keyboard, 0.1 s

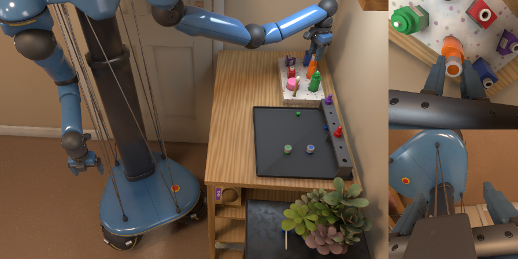R -490 1094 823, -4 99 13, -100 -3 -6, 94. L 497 854 1242, 0 100 0, -39 0 92, 27. Base. Camera 1821, -3 72 69, 100 5 0

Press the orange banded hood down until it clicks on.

L> a1 r1 x5
